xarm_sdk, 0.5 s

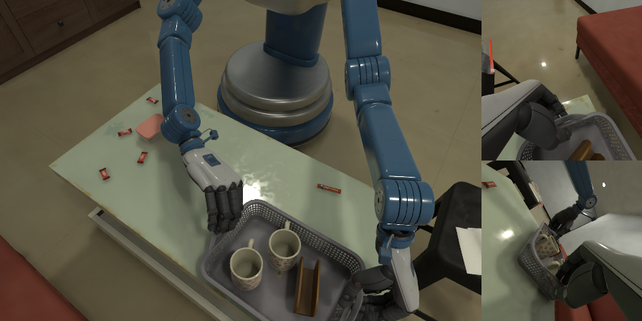R 917 375 517, 50 36 -79, -1 91 41, 13, tips 21 49 177, 30 83 178, 6 85 178, -18 85 173, -39 88 155. L 919 730 515, 42 -37 -82, 0 -91 41, 15, tips 22 -47 176, 30 -84 178, 6 -82 178, -18 -85 173, -40 -88 155. Camera 1206 648 1265, -50 -37 -78, -58 82 -2
right.set_servo_cartesian([917.1, 374.8, 516.7, 152.8, 27.1, 167.2])
right.set_gripper_position(82)
right.move_thumb(21.4, 49.4, 176.9)
right.move_index(29.6, 83.2, 178.3)
right.move_middle(5.9, 84.5, 177.8)
right.move_ring(-17.6, 85.3, 172.8)
right.move_little(-39.5, 87.6, 155.1)
left.set_servo_cartesian([919.4, 729.6, 515.2, 153.4, -22.8, 10.8])
left.set_gripper_position(94)
left.move_thumb(21.6, -46.9, 176.3)
left.move_index(29.6, -84.2, 178.2)
left.move_middle(5.6, -82.3, 178.4)
left.move_ring(-17.6, -84.9, 172.7)
left.move_little(-39.6, -87.5, 155.1)

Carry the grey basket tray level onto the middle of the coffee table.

right.set_servo_cartesian([917.4, 374.1, 516.6, 152.8, 27.2, 167.2])
right.set_gripper_position(3)
right.move_thumb(21.4, 53.2, 176.2)
right.move_index(29.6, 74.0, 178.5)
right.move_middle(5.9, 74.8, 177.9)
right.move_ring(-17.6, 75.5, 172.9)
right.move_little(-38.6, 77.7, 155.1)
left.set_servo_cartesian([919.5, 729.6, 515.7, 153.4, -22.7, 10.8])
left.set_gripper_position(39)
left.move_thumb(21.8, -54.0, 176.4)
left.move_index(29.7, -80.9, 177.7)
left.move_middle(5.6, -81.6, 177.5)
left.move_ring(-17.7, -81.6, 172.1)
left.move_little(-39.1, -77.3, 155.1)
